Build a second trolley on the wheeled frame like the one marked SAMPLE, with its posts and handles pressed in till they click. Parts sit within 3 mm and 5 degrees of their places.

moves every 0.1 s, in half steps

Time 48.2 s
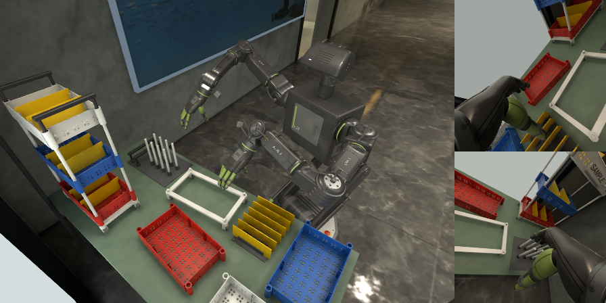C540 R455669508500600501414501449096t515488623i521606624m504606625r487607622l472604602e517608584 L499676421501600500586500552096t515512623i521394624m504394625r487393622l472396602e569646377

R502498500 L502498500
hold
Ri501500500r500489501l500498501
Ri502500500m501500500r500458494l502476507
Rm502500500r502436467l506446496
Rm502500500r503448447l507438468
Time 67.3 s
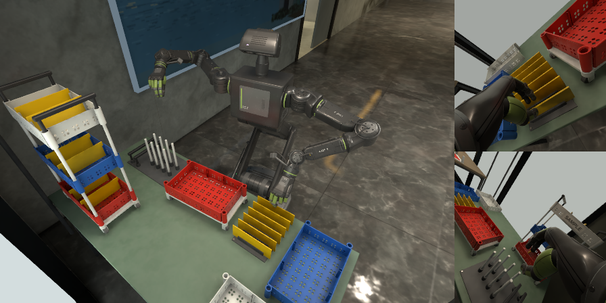C540 R408649548497592462493461408034t515522624i523571625m506572625r490540566l479539560e455637642 L547726429497600496561505579016t515468624i524438625m506438625r490460566l479461560e636653457

L498538498
L500532500
L500518500
hold
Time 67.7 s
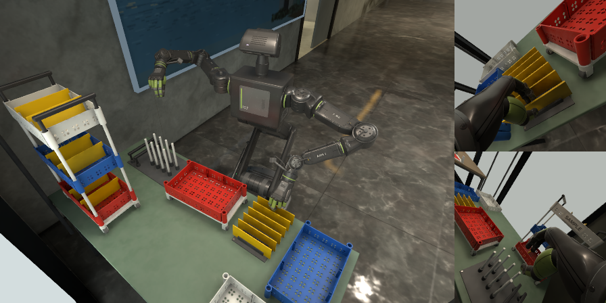C540 R408649548497592462493461408034t515522624i523571625m506572625r490540566l479539560e455637642 L547732429497600496562505579016t515468624i524438625m506438625r490460566l479461560e634655456

L500500498
L500500498
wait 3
L498500498
hold
hold
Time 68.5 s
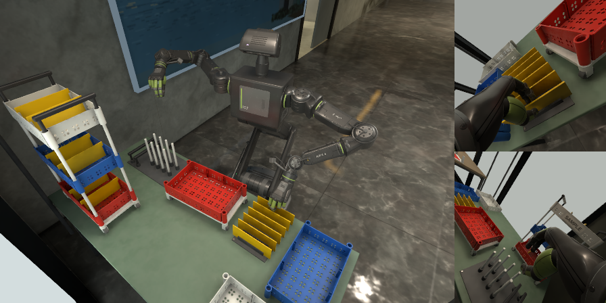C540 R408649548497592462493461408034t515522624i523571625m506572625r490540566l479539560e455637642 L547732429497600496562505579016t515468624i524438625m506438625r490460566l479461560e634656456

hold
L502502498t500496500i500505500m500505500
L502504498
L502504498t500496500i500505500
Lt500496500i500505500m500505500
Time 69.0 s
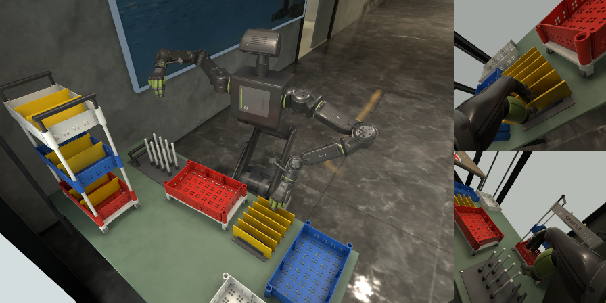C540 R408649548497592462493461408034t515522624i523571625m506572625r490540566l479539560e455637642 L547733429497600496562505579007t515465624i524443625m506442625r490460566l479461560e634656456

L500502498t500496500i500505500m500505500
L500504498t500496500i500505500m500505500
Lt500498500i500505500m500505500
L500502500t500495498i499502499m500501499r500500499l500500499
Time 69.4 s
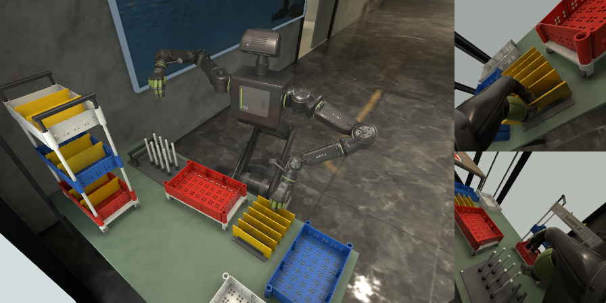C540 R408649548497592462493461408034t515522624i523571625m506572625r490540566l479539560e455637642 L547733429497600496562505579001t515463625i524447626m506447626r490460566l479461560e634656456

Lt501489496i498504497m500503497r500500497l500500498
L500498500t502485494i498506496m500505496l501500497
L500486498r500500497
L500468498r500500497l501499497
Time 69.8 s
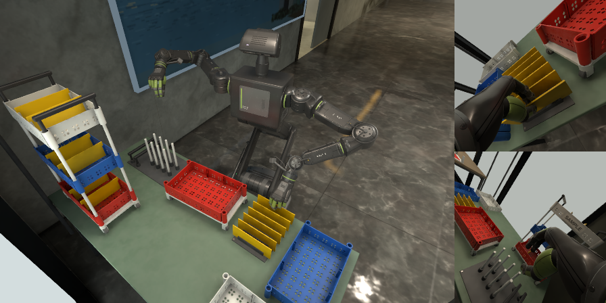C540 R408649548497592462493461408034t515522624i523571625m506572625r490540566l479539560e455637642 L547732429497600496562504579000t515461624i524446625m507446625r490460563l479461557e634656456

L500450498t501488496
L498432498m499506497r500500497l500500498
L492412499500510500500r500500497l500500498
L478396500500522500500
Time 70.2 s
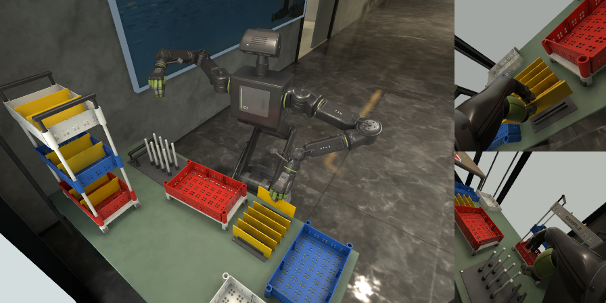C540 R408649548497592462493461408034t515522624i523571625m506572625r490540566l479539560e455637642 L546719429497600496564505577000t515461624i524447625m506446625r491460560l479461554e637651458

L456394505500534500500i498507498r500499497l500499498e493468489
L433400513500542500500e469468469
L412414522500548500500
L398430527502548500500r499499499l500499499
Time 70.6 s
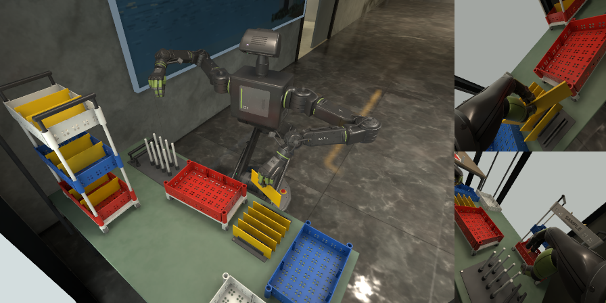C540 R408649548497592462493461408034t515522624i523571625m506572625r490540566l479539560e455637642 L530696433496600497586505551000t515461624i524447625m506446625r491459557l479460552e632645453

L391446532502548500500
L385458537500548500500
L383468539500548502500t502487495r500499499l500499499e394480453
L382476539500546502500
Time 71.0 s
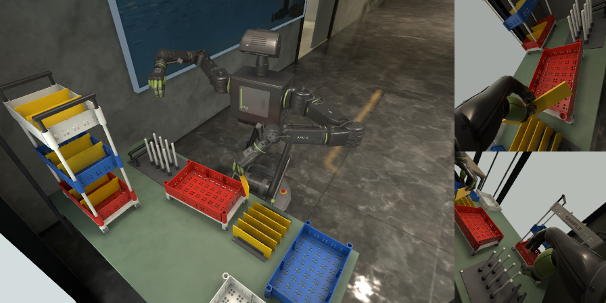C540 R407650548497592462493462408034t515522624i523571625m506572625r490540566l479539560e455637642 L506687441496600499598504518000t515461624i524447626m506446625r490458556l478458551e611641441

L383482539500546502500
L382488541500548502500
L382496543500548502500
L382502543500546500500e371510500
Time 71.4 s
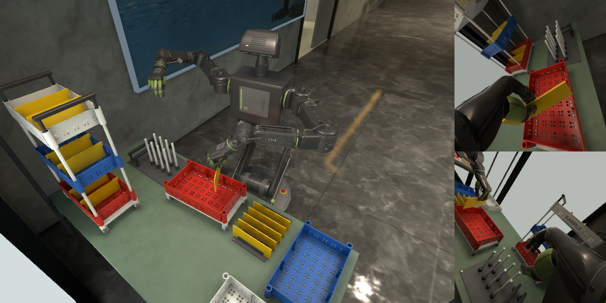C540 R407650548497592462492462408034t515522624i523571625m506572625r490540566l479539560e455637642 L480685450496600501598505483000t515461624i524447626m506446625r490458556l478458551e584641436

L384512543500546502500e368520510
L390522540500546502500e372530522
L407534534500540502500
L431548528498532500500
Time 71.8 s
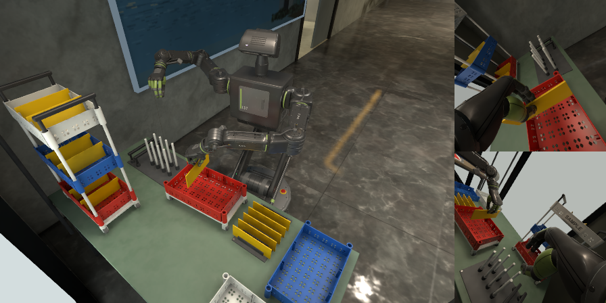C540 R407650548497592462492462408034t515522624i523571625m506572625r490540566l479539560e455637642 L457692458496600503588505454000t515461624i524447626m506446625r490458556l478458551e557647440

L461546514498518502500
L487546505
L500528498
L502510498
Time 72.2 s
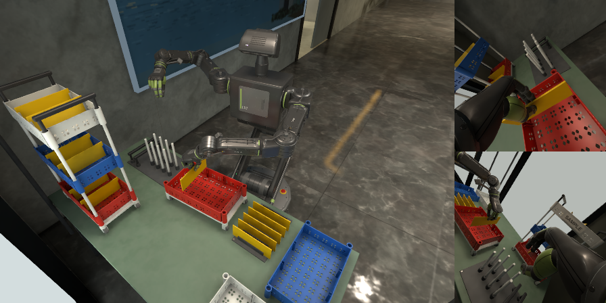C540 R407650548497592462493462408034t515522624i523571625m506572625r490540566l479539560e455637642 L454699459496600503586505449000t515461624i524447626m506446625r490458556l478458551e550653443

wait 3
L502498500
hold
hold
L504498500
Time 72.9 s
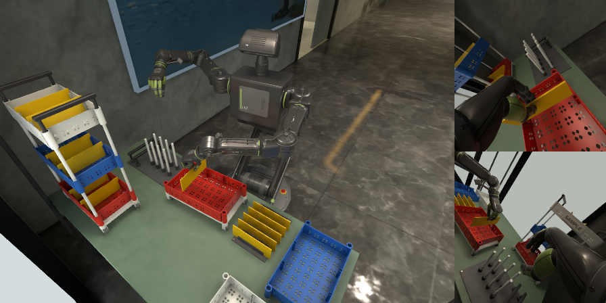C540 R407650548497592462492461408034t515522624i523571625m506572625r490540566l479539560e455637642 L454700459496600503586505449000t515461624i524447626m506446625r490458556l478458551e550653443

L504496502
hold
hold
hold
L504504502496502502500
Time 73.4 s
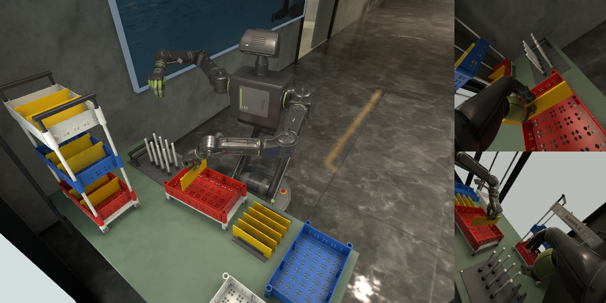C540 R407650548497592462492462408034t515522624i523571625m506572625r490540566l479539560e455637642 L454699460496600503586505449000t515461624i524447626m506446625r490458556l478458551e550653443

L504510504492506505500
L504514504492504505500
L502514502
L504510502
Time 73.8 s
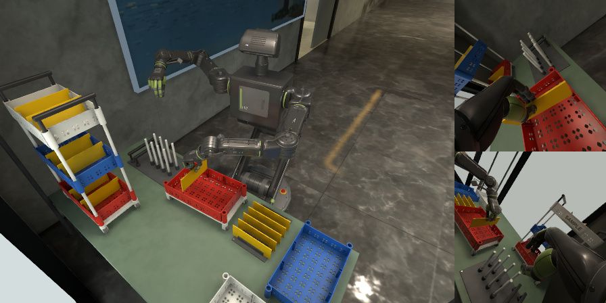C540 R407650548497592462493461408034t515522624i523571625m506572625r490540566l479539560e455637642 L454702460493600498585505447000t515461624i524447626m506446625r490458556l478458551e551654442

L504506504502500500500
L502504502504500498500
L500508498506500497500
L497514494506500497500
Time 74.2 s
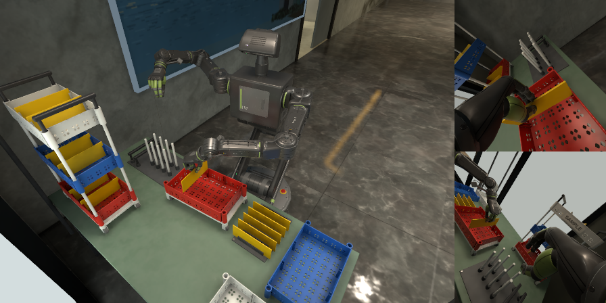C540 R407650548497592462492461408034t515522624i523571625m506572625r490540566l479539560e455637642 L455704460495600501585505447000t515461624i524447626m506446625r490458556l478458551e551656443

L497520492506500497500t502488496m499506498r500499500
L499534494e493516507
L502548498e497522506
L502554498e495524507
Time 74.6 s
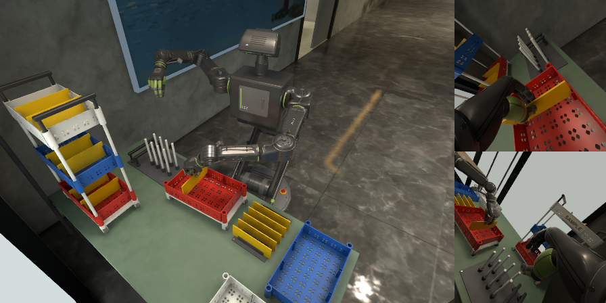C540 R407650548497592462492461408034t515522624i523571625m506572625r490540566l479539560e455637642 L454711459496600504585505447000t515461624i523447626m506446625r490457556l478458551e550660444

L502554500
L502532500
hold
hold
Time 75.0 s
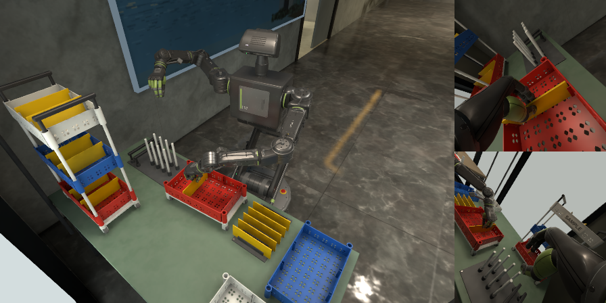C540 R407650548497592462492461408034t515522624i523571625m506572625r490540566l479539560e455637642 L454719460496600503585505447000t515461624i523447625m506447625r490457556l478458551e549663445

Lt502491497i499505498m500504498
L502498498t501497499i500502499m500501499
Lt500501500i500499500m500499500
L500496500t500503500i500497500m500497500
L500492500t500505500i500495500m500495500
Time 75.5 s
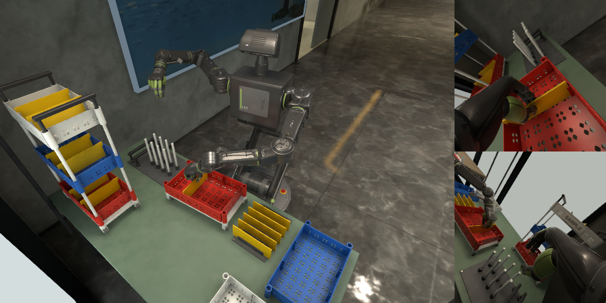C540 R407650548497592462492462408034t515522624i523571625m506572625r490540566l479539560e455637642 L454719459496600503585505447003t515463624i524445626m506445625r490457556l478458551e549663445

L500484500t500508500i500491500m500492500r500502503l501502502
L502464500t500505500i500493500m500494500r500503504l501503504
L506442495500498500500i500496500r500501505l500501504
L524430479500486500500r500501503l500501503
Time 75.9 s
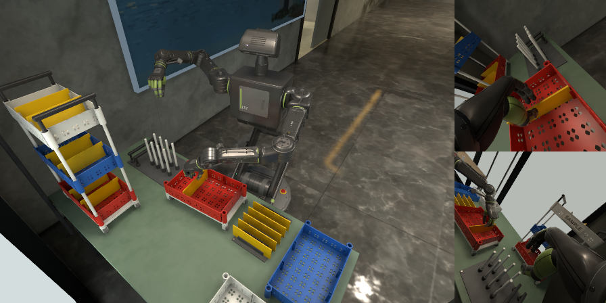C540 R407650548497592462492462408034t515522624i523571625m506572625r490540566l479539560e455637642 L454712459496600503585505448017t515469624i524437625m506438625r490459560l479460554e550660444

L548428459500472500500r500500502
L574442442500460500500r500500502l500500502e593450464
L594456436500454500500r500500502l500500502e609452468
L604472436500450498500r500500502e614458478
